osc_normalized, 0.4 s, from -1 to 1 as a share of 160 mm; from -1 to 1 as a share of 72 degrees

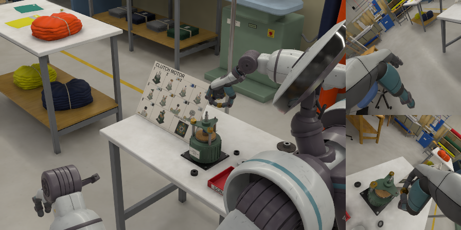R 778 -459 999, -2 0 -100, 93 36 -2, 7, tips 25 38 133, 27 76 135, 9 55 79. L 636 436 1000, 0 0 -100, -100 0 0, 119, tips 21 13 152, 30 -130 154, 6 -130 154. Base. Camera -319 856 1924, 63 -60 -49, -69 -73 0

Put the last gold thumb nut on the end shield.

[0.070, 0.052, -0.270, 0.001, -0.002, 0.010, 1.00, 0.000, 0.000, 0.000, 0.000, 0.000, 0.000, 0.000, 0.000, 0.000, 0.000, 0.000, 0.000, 0.000, 0.000, 0.000, -1.00, 0.000, 0.000, 0.000, 0.000, 0.000, 0.000, 0.000, 0.000, 0.000, 0.000, 0.000, 0.000]
